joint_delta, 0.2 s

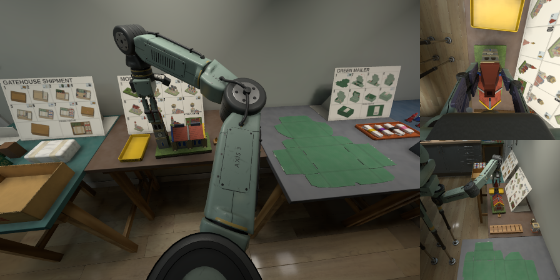R joints 25 113 -78 79 112 -105 -35, 742 170 1039, 0 0 -100, 100 6 0, 47. Torso joints 611. Base. Head -5 43. Camera 239 -7 1346, 73 -7 -68, -9 -100 0

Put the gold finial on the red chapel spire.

R490514511472506479491500 B500500500 E500500
